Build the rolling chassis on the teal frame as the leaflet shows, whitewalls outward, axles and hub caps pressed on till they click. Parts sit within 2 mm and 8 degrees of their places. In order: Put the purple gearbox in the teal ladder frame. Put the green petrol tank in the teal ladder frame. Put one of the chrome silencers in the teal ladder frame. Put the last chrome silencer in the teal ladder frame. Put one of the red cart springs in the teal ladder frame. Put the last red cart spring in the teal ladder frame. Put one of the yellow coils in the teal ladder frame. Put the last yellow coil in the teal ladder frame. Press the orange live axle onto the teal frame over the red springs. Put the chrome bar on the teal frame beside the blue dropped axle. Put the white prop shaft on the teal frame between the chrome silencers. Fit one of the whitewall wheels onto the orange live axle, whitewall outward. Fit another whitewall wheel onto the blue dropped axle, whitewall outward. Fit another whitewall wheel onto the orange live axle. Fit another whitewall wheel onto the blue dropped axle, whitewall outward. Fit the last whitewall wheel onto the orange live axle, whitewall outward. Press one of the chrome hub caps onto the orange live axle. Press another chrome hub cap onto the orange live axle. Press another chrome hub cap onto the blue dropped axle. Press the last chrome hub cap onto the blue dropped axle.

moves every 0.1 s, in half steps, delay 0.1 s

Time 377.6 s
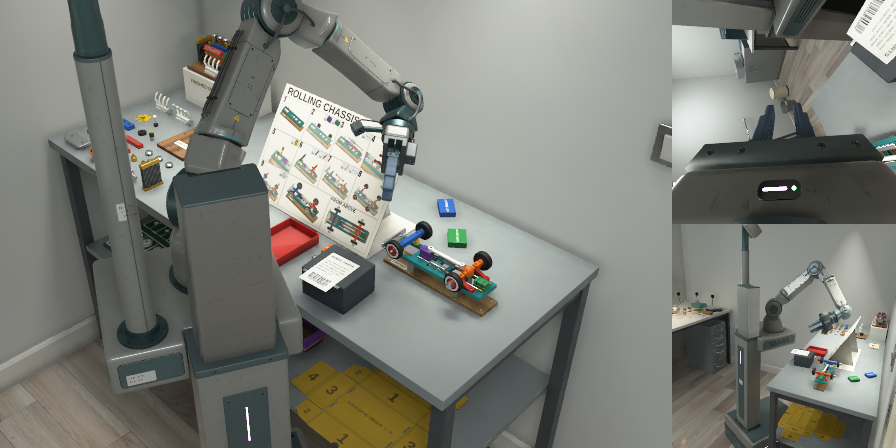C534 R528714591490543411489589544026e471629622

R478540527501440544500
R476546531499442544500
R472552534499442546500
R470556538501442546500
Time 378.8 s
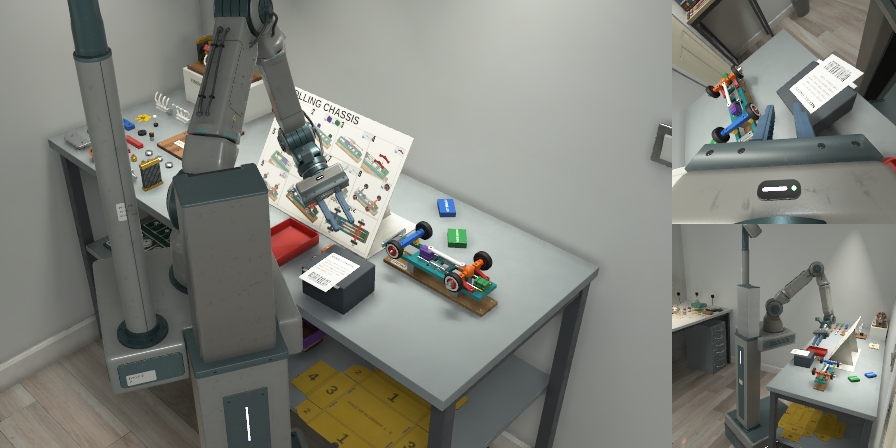C534 R506752615549560437414525457026e458633631

R444566539492450536500
R452556531494458528500
R465540522497468520500
R475526515497478512500
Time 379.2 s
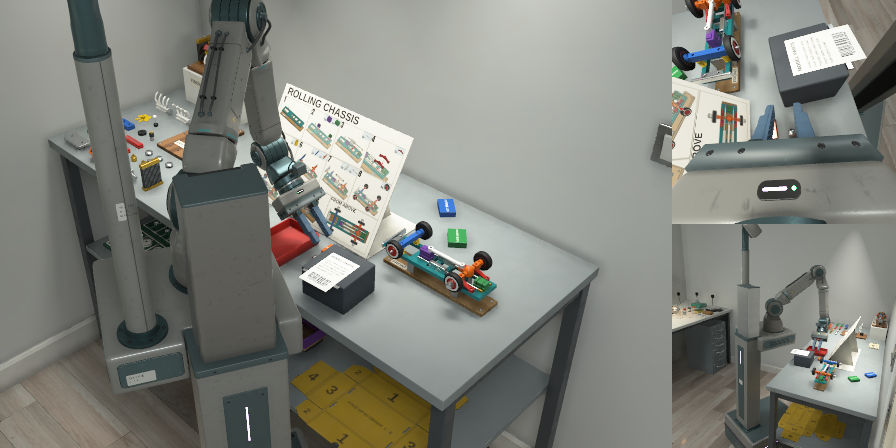C534 R495765623554569451430504428026e454638635

R488512507
R498504502500498502500
hold
hold
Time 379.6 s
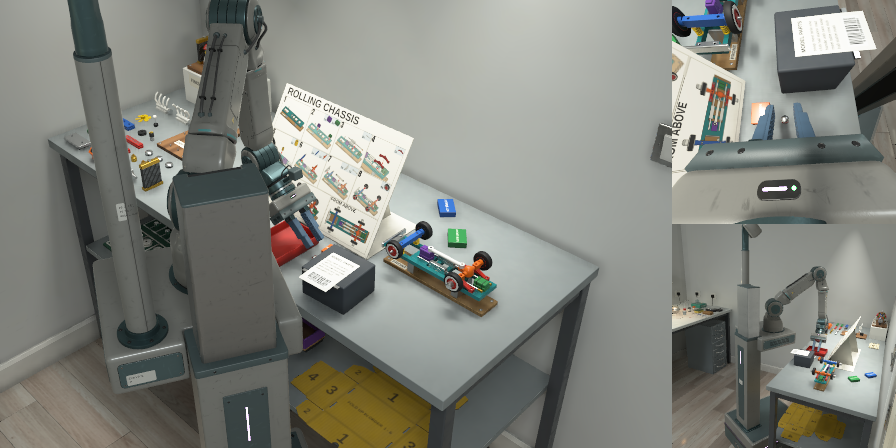C534 R492768624554570454435500424026e454639636

hold
hold
hold
R502516500500496500500
R504532500500492500500
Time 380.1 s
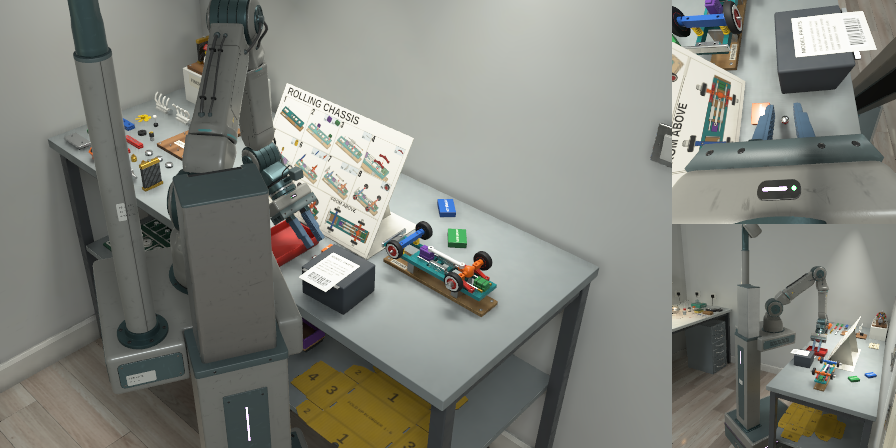C534 R493769624555570455436500423026e454639637

R502542500500492500500
R500542500500494500500
R502536500e499532522
R502526500e505524514
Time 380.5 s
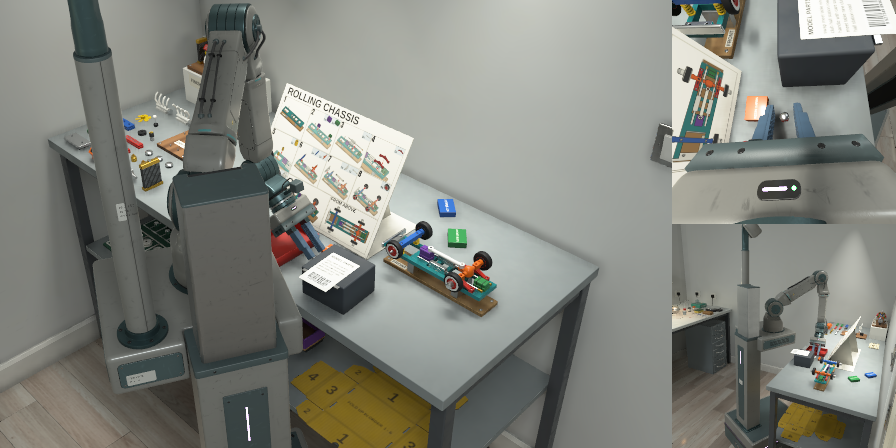C534 R493777624557570457439500420026e452647642

hold
R500504498
hold
R500500500500500500473
